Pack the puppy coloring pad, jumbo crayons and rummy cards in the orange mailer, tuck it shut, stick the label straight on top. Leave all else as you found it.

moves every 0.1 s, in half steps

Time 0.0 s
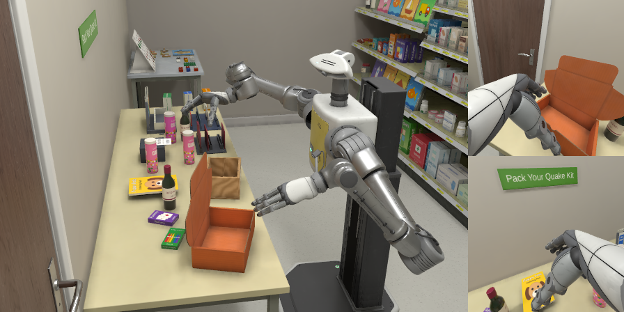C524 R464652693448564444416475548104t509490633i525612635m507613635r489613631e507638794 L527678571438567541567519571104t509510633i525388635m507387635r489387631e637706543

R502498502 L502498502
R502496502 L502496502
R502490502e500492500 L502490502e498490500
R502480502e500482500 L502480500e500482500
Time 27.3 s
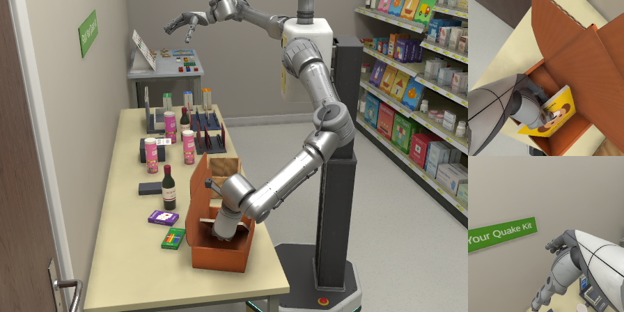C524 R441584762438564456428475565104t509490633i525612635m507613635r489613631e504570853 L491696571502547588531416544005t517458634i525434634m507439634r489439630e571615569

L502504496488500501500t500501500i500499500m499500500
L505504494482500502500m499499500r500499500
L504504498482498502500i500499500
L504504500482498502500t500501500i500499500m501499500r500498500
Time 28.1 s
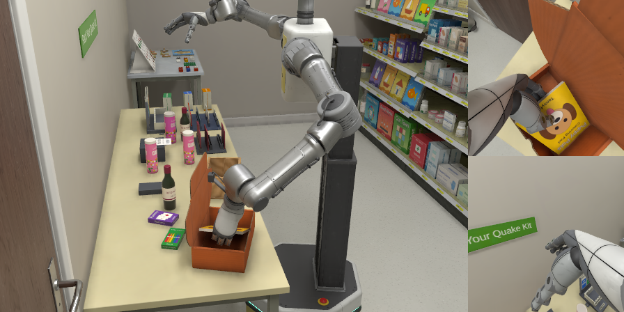C524 R441584762438564456428475565104t509490633i525612635m507613635r489613631e504570853 L491700569499568573533431564025t516468634i525424635m507429634r489430631e574607567

L504506500482498502500t498514500i499482500m499484499r500488501
L504508502482498502500t498513500i500485500m499482499r500488500
L504508504482498502500t498512500i500485499m500486500r500488500
L504508504482498502500t498512500i500486499m500492501r500488500
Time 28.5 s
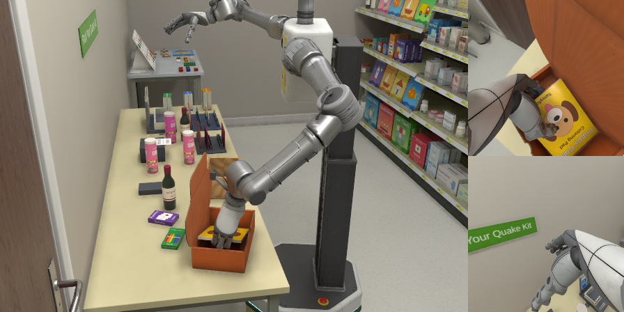C524 R441584762438564456428475565104t509490633i525612635m507613635r489613631e504570853 L492703569497577564533440573061t513483634i525403634m506409634r489415631e574602567

L504510502482496502500t498511500i500485499m500493502r500488500
L504510504482496502500t498511500i499486499m500490501r500488500
L504512504482496502500t498511500i500489499m500486500r500488500
L504512504482496502500t498511500i500489498m500484499r500489500
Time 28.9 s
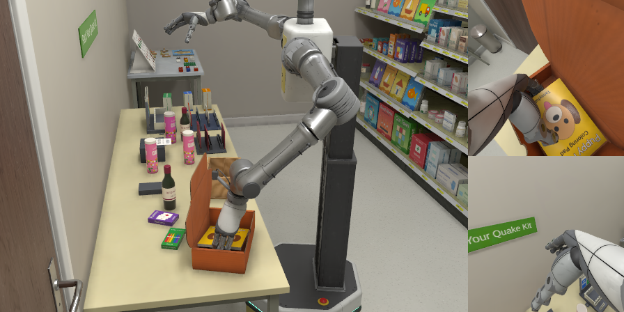C524 R441584762438564456428475565104t509490633i525612635m507613635r489613631e504570853 L492706569494585553532451581090t511497634i524385633m506397635r489399631e571596566

L503512506482496502500t498511500i500496500m500483499r500490500
L503512508482496502500t498511499i500499500m500483498r500490500
L503514506482496502500i500505502m500492499r500491500
L503514506482496502500i500505502m500501500
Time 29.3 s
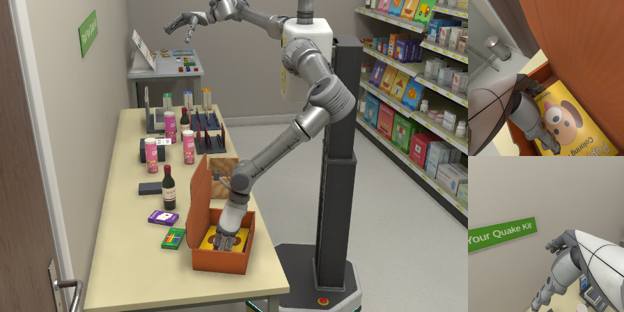C524 R441584762438564456428475565104t509490633i525612635m507613635r489613631e504570853 L492710569491591542530463588104t509510633i524382633m507380634r488386631e567594565

L503516508482496502500i501506502m500505501
L503516508482496502500m500505501r500501500
L501516508482494502500m500504501
L501512506486494503500
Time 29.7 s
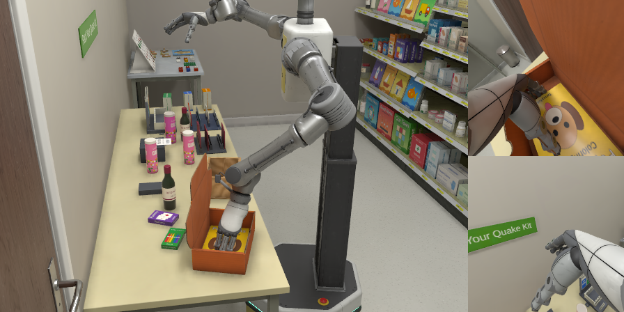C524 R441584762438564456428475565104t509490633i525612635m507613635r489613631e504570853 L492714570488595529527475593104t509510633i525388635m507386635r488386631e568600566

L500504504490494503500
L502502504492496501500
L502502502494496501500
L502500502494496501500
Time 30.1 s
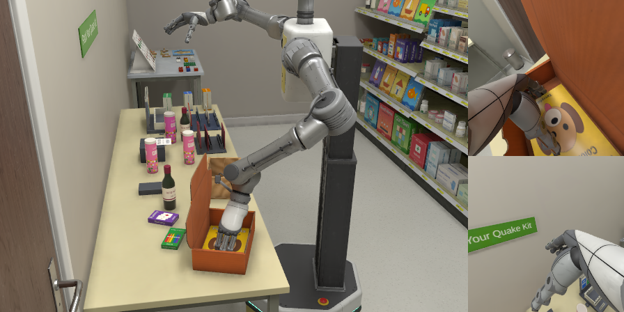C524 R441584762438564456428475565104t509490633i525612635m507613635r489613631e504570853 L491714570486596524525480595104t509510633i525388635m507387635r488387631e570605567

L502498502494494501500
L500500502494494501500
L500500502494496503500
L500500502492496503500
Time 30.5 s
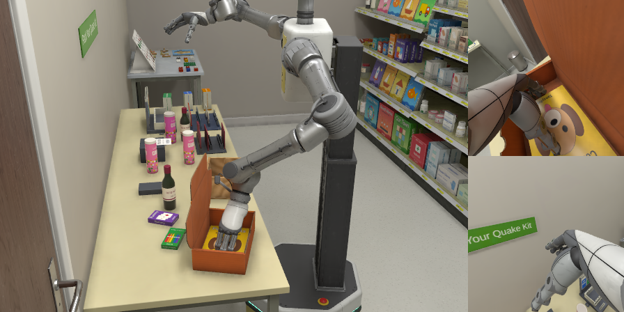C524 R441584762438564456428475565104t509490633i525612635m507613635r489613631e504570853 L491715570483597519522485597104t509510633i525388635m507387635r489387631e571607567

L500500502492496501500
L500500502494494501500
L500502502494494501500
L500502500494496501500
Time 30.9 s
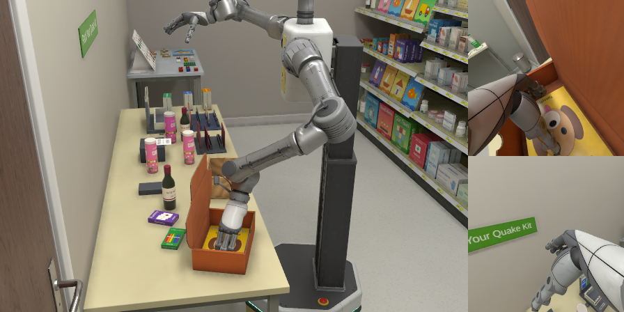C524 R441584762438564456428475565104t509490633i525612635m507613635r489613631e504570853 L491716570482597513518490598104t509510633i525388635m507387635r489387631e571611568

L500502498494496501500
L500500498496496502500
L502498500496498502500
hold
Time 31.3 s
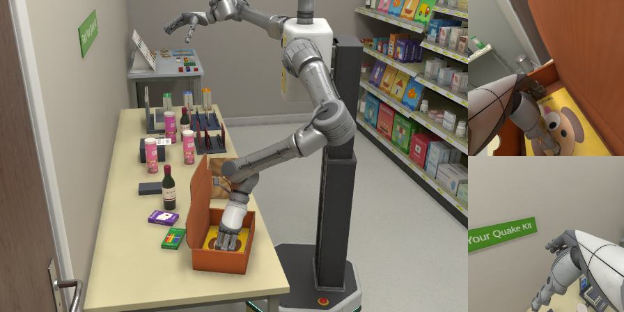C524 R441584762438564456428475565104t509490633i525612635m507613635r489613631e504570853 L490716569481598510516493598104t509510633i525388635m507387635r489387631e571613568

hold
L502482500
L504462500
L508440499
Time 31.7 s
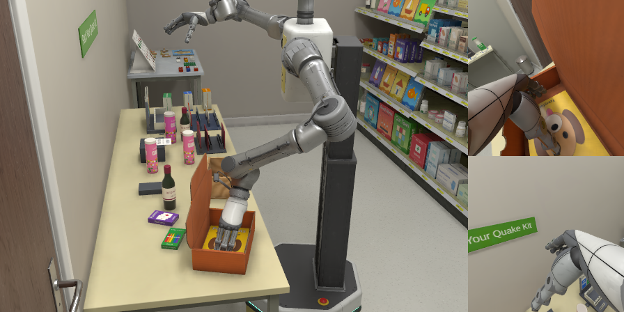C524 R441584762438564456428475565104t509490633i525612635m507613635r489613631e504570853 L491711569481598510516493598104t509510633i525388635m507388635r488387631e571610568

L510426499
L510416501
L510418503502498500500
L513434513505486507500
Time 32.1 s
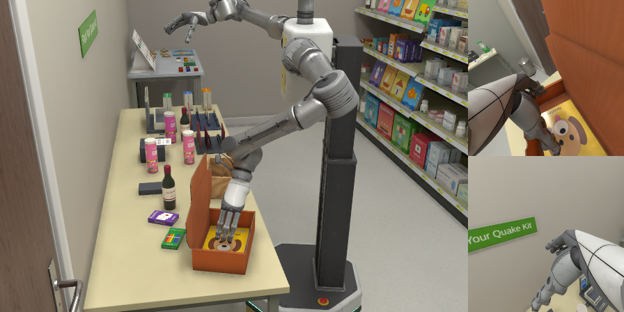C524 R441584762438564456428475565104t509490633i525612635m507613635r489613631e504570853 L492695569480597510515493599104t509510633i525388635m507388635r489387631e570591565

L516450526507474511500
L524460545507466513500
L528460563507464511500
L528454581505464509500
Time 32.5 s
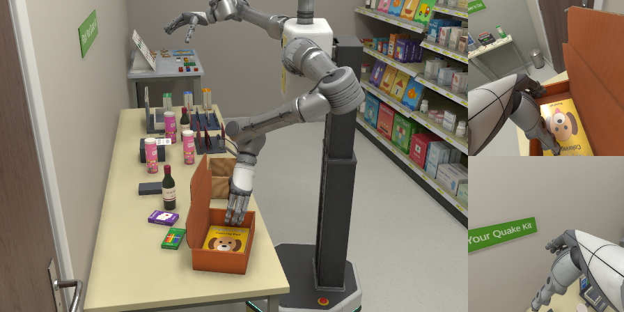C524 R441584762438564456428475565104t509490633i525612635m507613635r489613631e504570853 L497686579469595509491488599104t509510633i525388635m507388635r488387631e574589566

L523448593504464504500
L517444598502466502500
L510444599502468498500
L503444597501472494500e405554501
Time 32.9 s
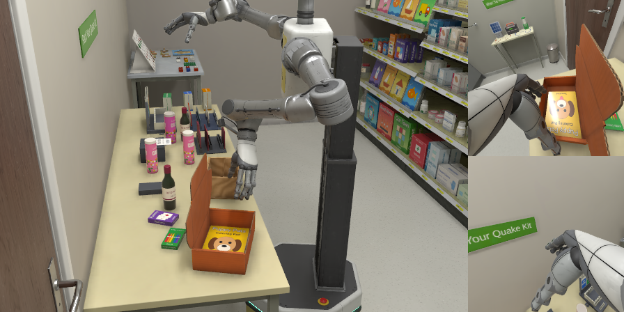C524 R441584763438564456428475565104t509490633i525612635m507613635r489613631e504570852 L500675598467594502468487594104t509510633i525388635m507388635r488387631e568597566

L495442592501474492500e391564505
L490450577501478492500e381530508
L488460563501482490500e370482511
L487464549499484490500e372446514
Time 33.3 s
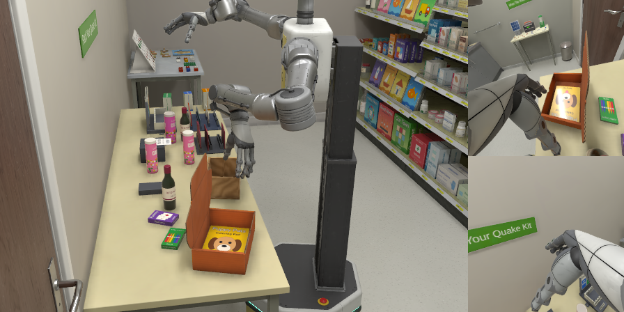C524 R441584762437564456428475565104t509490633i525612635m507613635r489613631e504570852 L498665613473596496453490588104t509510633i525388635m507388635r488387631e544602567

L486464545499484490500e381442521
L484462545499484490500e389444527
L480462544499484490500e396450532
L476462542499484488500e406458535
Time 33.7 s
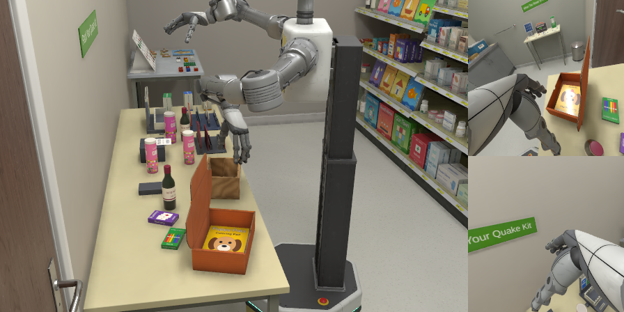C524 R441584763437564456428475565104t509490633i525612635m507613635r489613631e504570852 L494658621480598492443495582104t509510633i525388635m507388635r488387631e521591572

Re500504500 L470460543499484486500e410460539
Re500502500 L455452548498478482500e403452551
L441446551496474478500e400444561
L431450544496472476500e411446564
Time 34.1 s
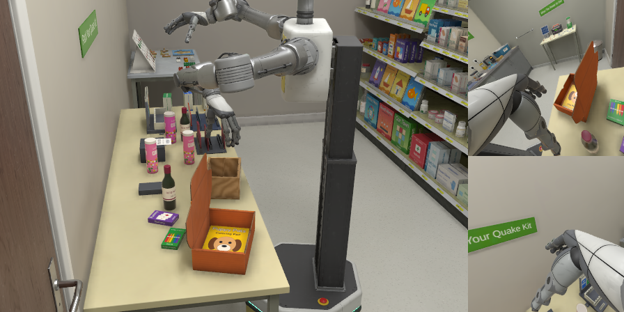C524 R441584762437564456428475565104t509490633i525612635m507613635r489613631e504570852 L485648631496599487430506571104t509510633i525388635m507388635r488387631e502581582

L427458529496472476500e428448559
L422470513496472476500e438454556
L418482496496472478500e447458553
L416504474496470480500e453472550
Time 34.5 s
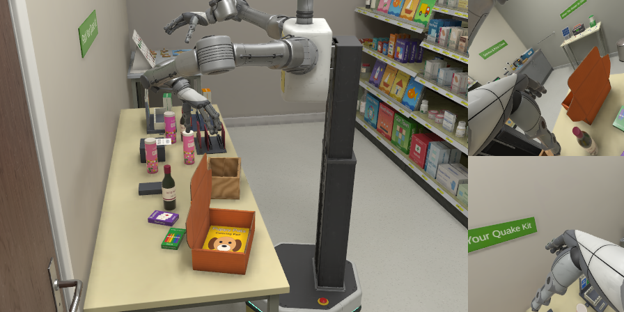C524 R441584763437564456428475565104t509490633i525612635m507613635r489613631e504570852 L468643633517598486419522554104t509510633i525388635m507388635r488387631e489571594

L416522456496470483500e453484552
L427542441495474489500e457496546
L440558432494480495500e464502541
L457570427496482502500e471514531
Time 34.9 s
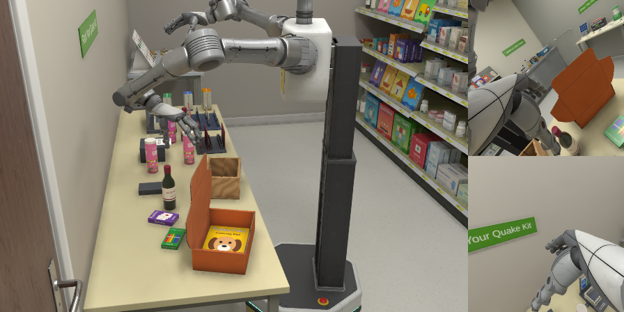C524 R441584763438564456428475565104t509490633i525612635m507613635r489613631e504570852 L454652620528595487412531537104t509510633i525388635m507388635r488387631e481569603

L469576427495484508500e478532518
L481582428495488512500
L491588431495490514500
L498592434494492516500
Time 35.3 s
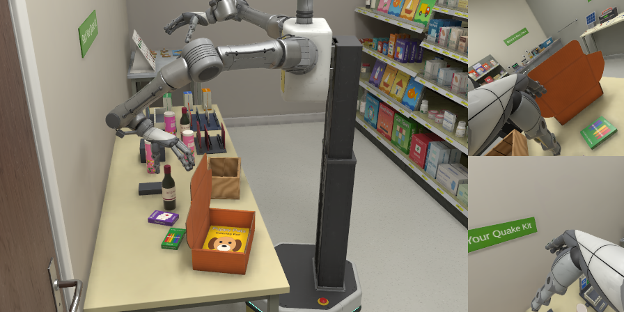C524 R441584763438564456428475565104t509490633i525612635m507613635r489613631e504570853 L449669606523596487407526527104t509510633i525388635m507388635r488387631e478576604

L504594438494492518500
L510596443494492520500
L513596449494494524500
L514594457491494527500
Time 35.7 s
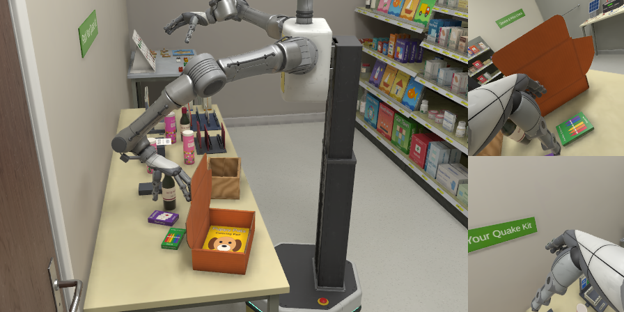C524 R441584762438564456428475565104t509490633i525612635m507613635r489613631e504570853 L449690594510598483403513521104t509510633i525388635m507388635r488387631e480587600

L515584467493494527500
L514562481496496522500
L509536491497498514500
L504514498497500508500
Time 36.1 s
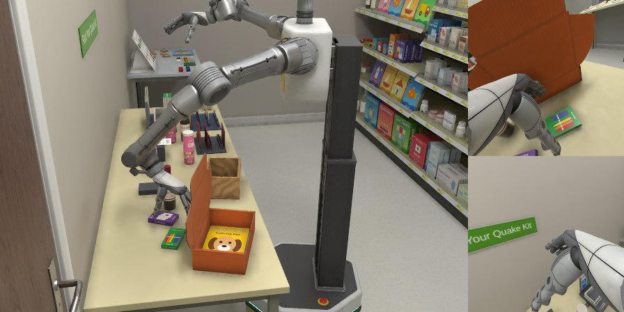C524 R441584762438564456428475565104t509490633i525612635m507613635r489613631e504570853 L450702590497598480402501518104t509510633i525388635m507388635r488387631e483592597

hold
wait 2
Li499500500
Li498500500m499510500r500504500
Li495500500m498534491r499526498
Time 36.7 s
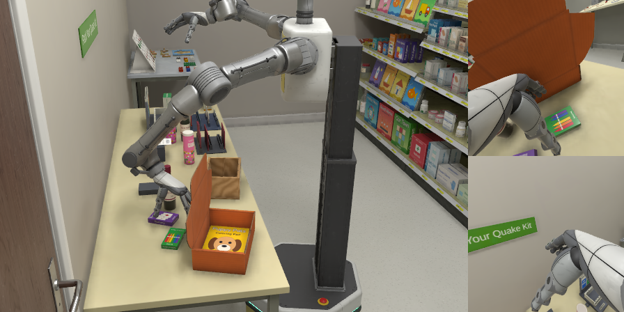C524 R441584762438564456428475565104t509490633i525612635m507613635r489613631e504570853 L450702590496598480402500518104t509510633i524388635m506389636r489387632e484592597

Li493500500m499560465r499561478
Li493500500m501552449r501564450
Lm502529457r502540445
Lm501507478r502511462
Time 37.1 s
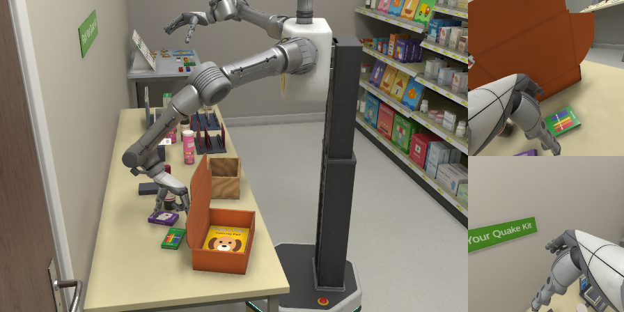C524 R441584762438564456428475565104t509490633i525612635m507613635r489613631e504570853 L450702590496598480402500518074t509510633i517389635m506452588r489457587e484592597

Lm501502493r500499487
Lm500500497r500500495
L504502502t501496501i500502501r500500498
L504516500t501492501i500506501
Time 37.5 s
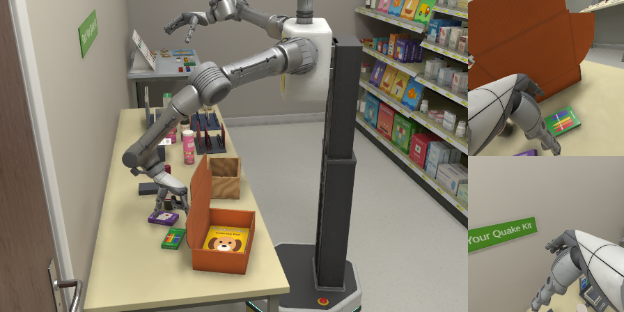C524 R441584762438564456428475565104t509490633i525612635m507613635r489613631e504570853 L450702590496598480402500518072t509509633i516390635m507453581r489457572e484592597

L504534498t502489501i500509501
L502548498500498500500t502490500i500510500
L502552498t500498500i500502500m500500499
L502548500i500498499m500501500
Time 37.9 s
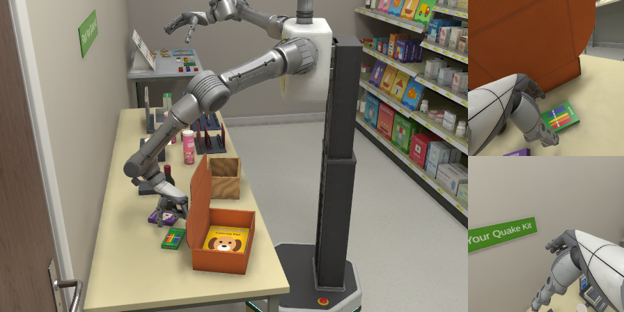C524 R441584762438564456428475565104t509490633i525612635m507613635r489613631e504570853 L450711589497598480401501517055t511498634i516401636m507453580r489457571e482600600

L504540500t500500499i500500499m500501500
L504534500t500498500i500501500
L502524502t500489500i500510501m500500498r500500498
L502512502t500499500i500502500m500499500r501500500
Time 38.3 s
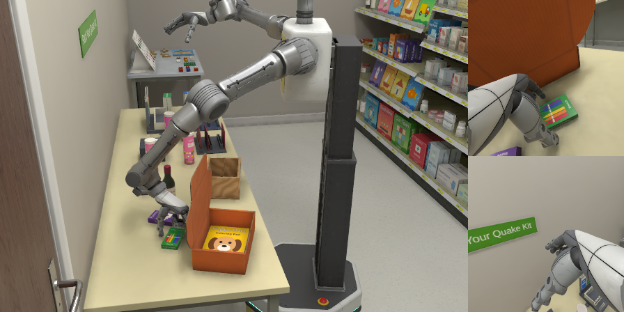C524 R441584762438564456428475565104t509490633i525612635m507613635r489613631e504570853 L450719589497598480401500517053t511496634i516401636m507454580r489457571e482607602

Lt500498500i500503500r501500500
Lt500503500i500497500r500500501
hold
Lt500499500i500502500
Lt501497500
hold
Lt501496500i500503500
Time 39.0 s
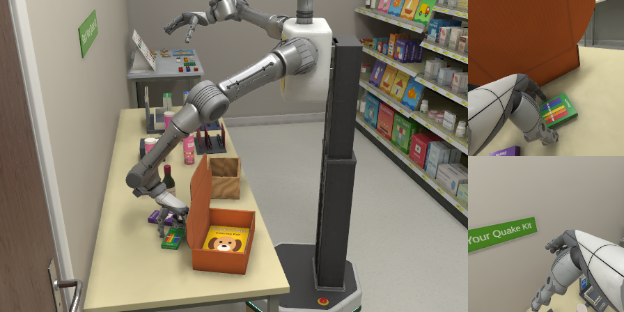C524 R441584762438564456428475565104t509490633i525612635m507613635r489613631e504570853 L450720589497598480401500517048t511493634i516405636m507453580r489457571e482608602

Lt501496500i500504500
hold
Lt501497500i500504500
Lt501497500i500504500
Li500504500
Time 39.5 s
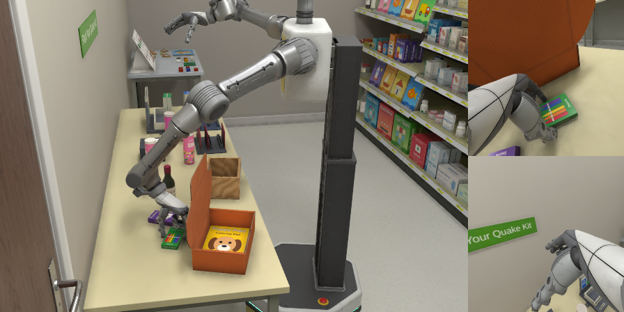C524 R441584762438564456428475565104t509490633i525612635m507613635r489613631e504570853 L450720589497598480401500517041t512489634i516411636m507453580r489457571e482608602

Lt501497500i500504500
Li500505500
Lt500498500i500505500
Lt500498500i500505500
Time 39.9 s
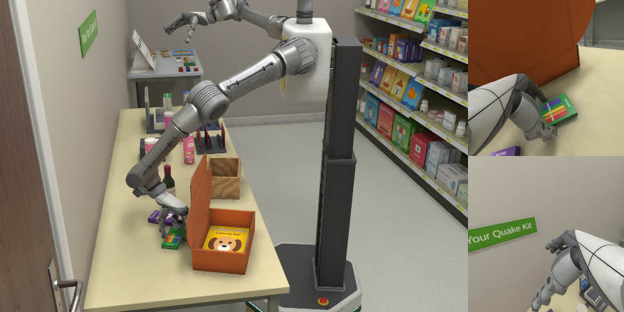C524 R441584762438564456428475565104t509490633i525612635m507613635r489613631e504570853 L450720589497598480401500517036t513486634i516416636m507453580r489457571e482608602

Lt500498500i500506500
Lt500501500i500502500
Lt500495500i501507499m500500499r500500499
Lt500488499i501512498m500500496r500500497
Lt501485498i501514497
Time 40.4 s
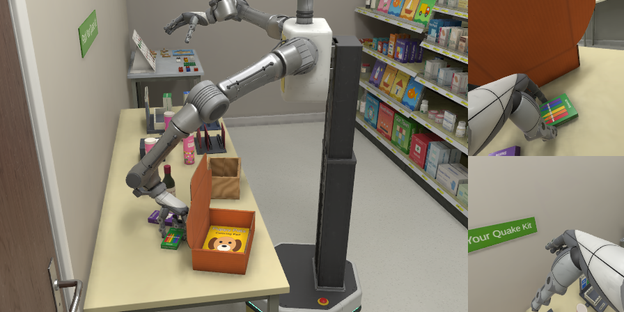C524 R441584762438564456428475565104t509490633i525612635m507613635r489613631e504570853 L450720589497598480401500517034t513486634i517420636m507453579r489456570e482608602

Lt501486498m500500497r500500497
Lt501484498i501515497m500500497r500500497
Lt501484498m500500497r500500497
Lt501484498m500500497r500500497
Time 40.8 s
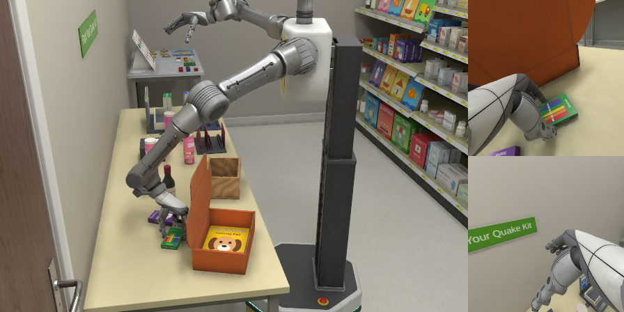C524 R441584762438564456428475565104t509490633i525612635m507613635r489613631e504570853 L450720589497598480401500517033t513485634i516420635m507452574r489456566e482608602

Lt501484498m500500497r500499497
L504492500t501484498m500500497r500499497
L502476500t501484498m500500497r500499497
L502456502t501484498m500500497
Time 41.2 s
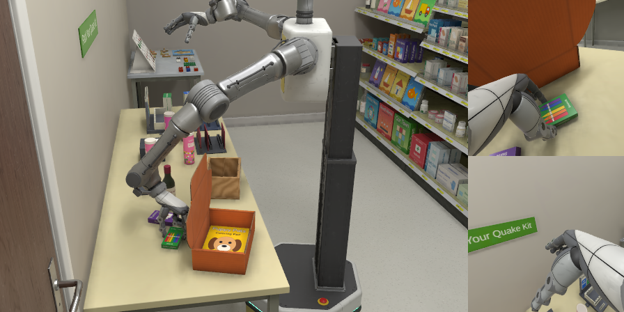C524 R441584762438564456428475565104t509490633i525612635m507613635r489613631e504570853 L450718589497598480401500517033t513485634i516420635m507452571r489455563e482606602

L502434502502500502500t500484498m500499497r500499498
L504418500508500505500t500484498
L502402498517498512500t500484498r500498499
L502394498524498518500t500484498
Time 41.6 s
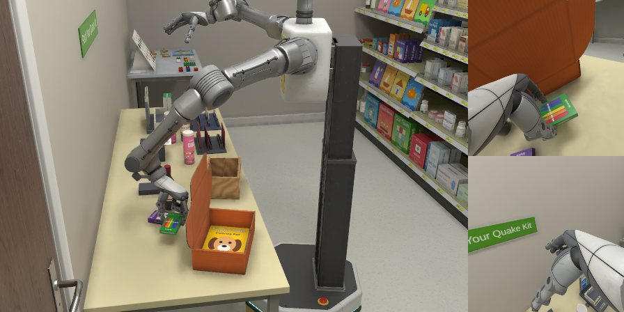C524 R441584762438564456428475565104t509490633i525612635m507613635r489613631e504570853 L450703589492599485402495517033t513485634i516420635m507451568r489454561e487592594

L502390496530500521500t500484498
L500390496532500523500t500484498
L498392498532500523500t500484498
L496392500532502523500t500484498
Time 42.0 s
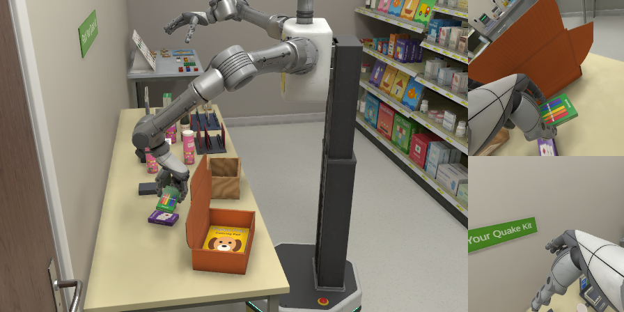C524 R441584762438564456428475565104t509490633i525612635m507613635r489613631e504570853 L449680589476597506404475513033t513485634i516420635m507451568r489453560e504576581

L498388502532504523500t500484498
L500386502530506523500t500484498
L508386501526508523500t500484498
L516388502522512520500t500484498i502515497
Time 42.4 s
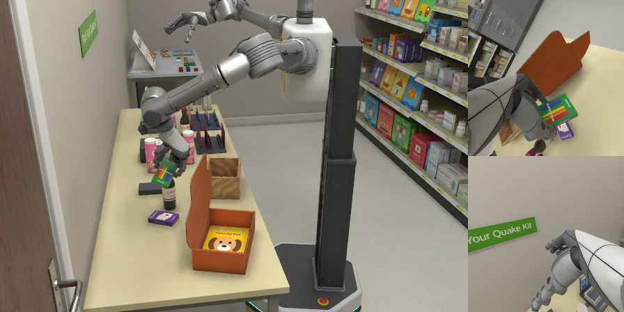C524 R441584762438564456428475565104t509490633i525612635m507613635r489613631e504570853 L448657590461588527410457510033t513485634i516420635m507451568r489453560e522566574

L528390503514518517500t500484498
L542400504505524513500t500484498
L558414506493528507500t500484498
L568434505482530504500t500484498
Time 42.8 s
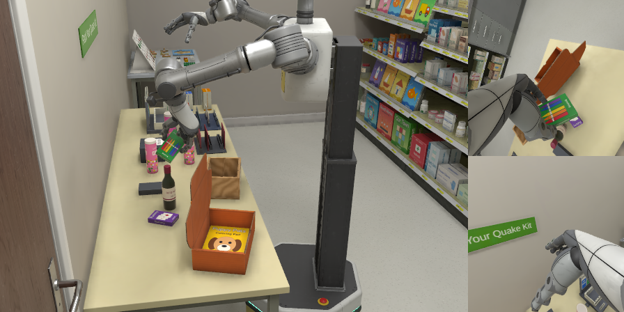C524 R441584762438564456428475565104t509490633i525612635m507613635r489613631e504570853 L456636590458583537417448522033t513485634i516420635m507451568r489453560e538559572

L570456503476530500500t500484498
L568472501472528497500t500484498
L564486500470528495500t499484498
L562494500471526493500t499484498e532506497
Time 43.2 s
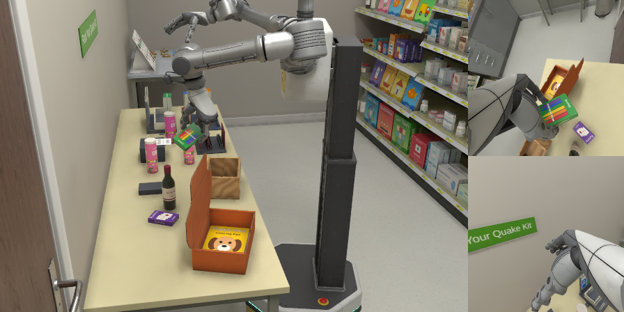C524 R441584762438564456428475565104t509490633i525612635m507613635r489613631e504570853 L470630590465589529425455548033t513485634i516420635m507451568r489453560e550557571

L560502500471526493500t499484498e528506499
L558506500470526495500t499484498
L559514498469524493500t499484498
L555516497468524495500t499484498
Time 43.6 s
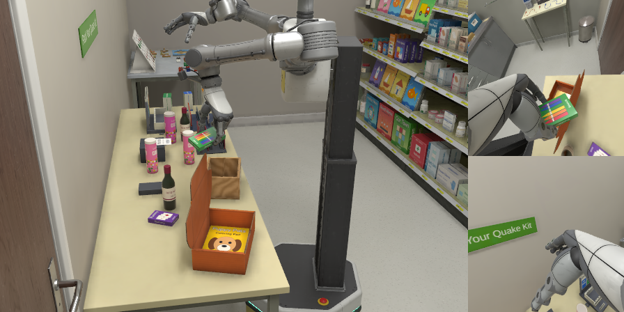C524 R441584762438564456428475565104t509490633i525612635m507613635r489613631e504570853 L483631588473595515434470569033t513485634i516420635m507451568r489453560e557557571

L553522497470526495500t499484498
L551528497470526495500t499484498
L549534497471526493500t499484498
L545538494473526493500t499484498
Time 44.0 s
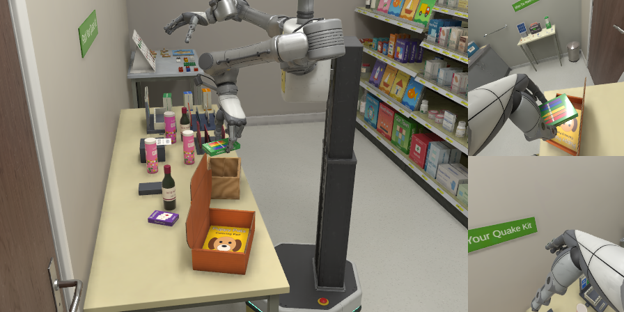C524 R441584762438564456428475565104t509490633i525612635m507613635r489613631e504570853 L493638587477597499449489585033t513485634i516420635m507451568r489453560e561556572

L541542492472526495500t499484498
L539548492474528495500t499484498
L535556491474530495500t499484498
L527562489476530496500t499484498
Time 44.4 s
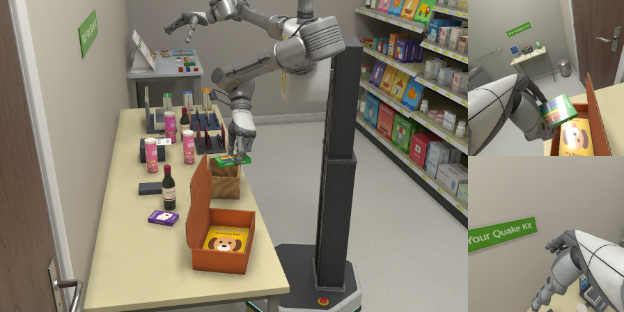C524 R441584762438564456428475565104t509490633i525612635m507613635r489613631e504570852 L501648584479596485467508594033t513485634i516420635m507451568r489453560e559556572

L519572488480532494500t499484498
L513580485482534494500t499484498
L506586484488536495500t499484498
L496590483495538493500t499484498
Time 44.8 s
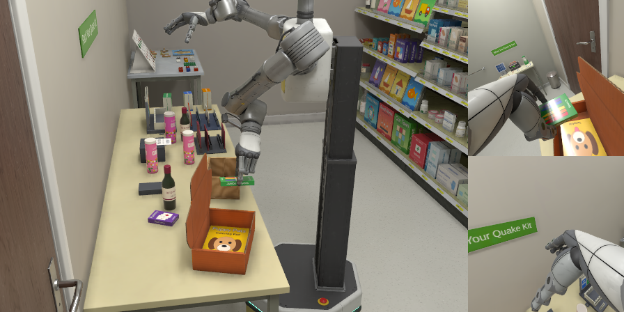C524 R441584762438564456428475565104t509490633i525612635m507613635r489613631e504570852 L503665580477595479492520598033t513485634i516420635m507451568r489453560e547561570

L486590481501538492500t499484498
L480588480507536493500t499484498e458530498
L476578482513534493500t499484498e472520499
L475564486517532492500t499484498e484510500
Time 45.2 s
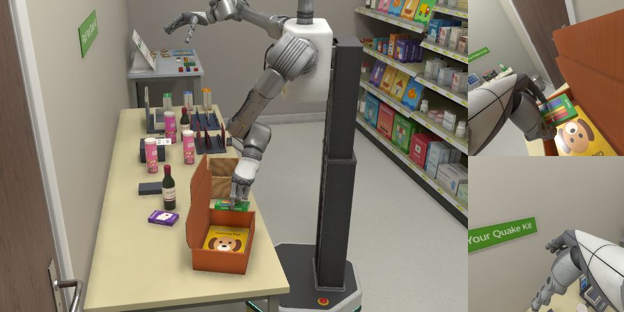C524 R441584762438564456428475565104t509490633i525612635m507613635r489613631e504570853 L498684576478597489519516597033t513485634i516420635m507451568r489453560e538567570

L481550488519530492500t499484498e500502500
L485534490519526492500t499484498e510496499
L490520495515520493500t499484498e512498499
L496508498508512497500t498484498
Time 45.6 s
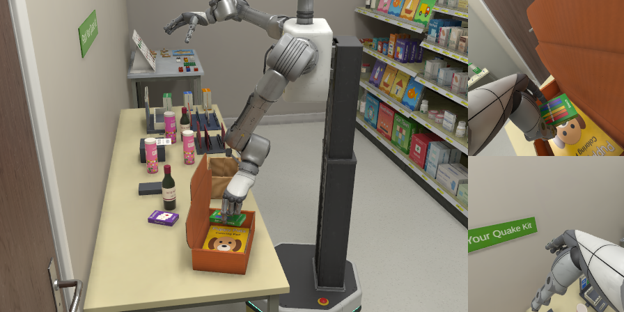C524 R441584762438564456428475565104t509490633i525612635m507613635r489613631e504570853 L495693575484599505538502592033t513485634i516420635m507451568r489453560e539567570

L500502498t498484498
Lt498484498
L502498502t498484498
Lt498484498
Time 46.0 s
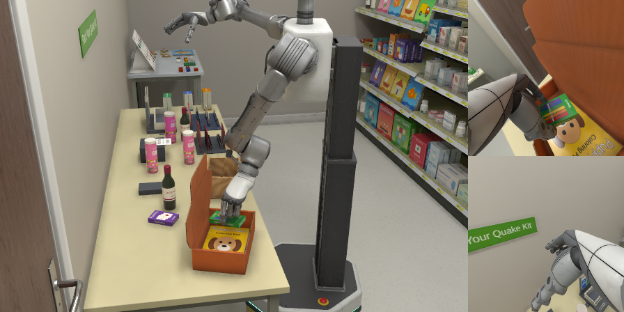C524 R441584762438564456428475565104t509490633i525612635m507613635r489613631e504570853 L495694575484599506540500592033t513485634i516420635m507451568r489453560e540567570

Lt498484498
Lt498484498
L500508502t498484498
L496522504t498484498e490528495
L494536503500502500500t498484498e497544492
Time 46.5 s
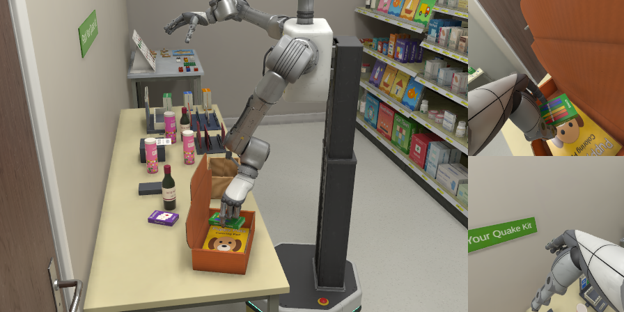C524 R441584762438564456428475565104t509490633i525612635m507613635r489613631e504570853 L494696575484598507540500592033t513485634i516420635m507451568r489453560e538569569

L496546502t498484498e507556489
L494550503t498484498e509562489
L496548504t498484498e517564490
L495546506502500502500t498484498e527568491
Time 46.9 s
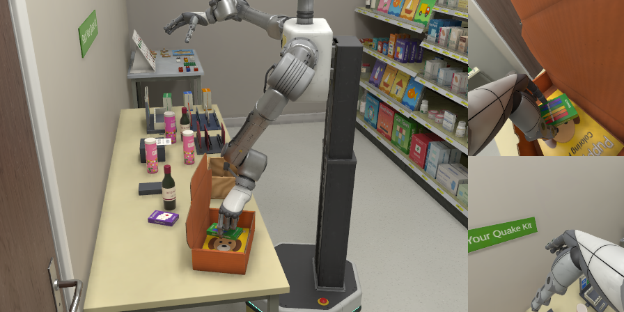C524 R441584762438564456428475565104t509490633i525612635m507613635r489613631e504570853 L492707575485599507541500591033t513485634i516420635m507451568r489453560e540582567

L500540504t498484498e539564490
L500532502t498484498e547558493
L500526502t498484498e549558497
L502520502t498484498e546550498
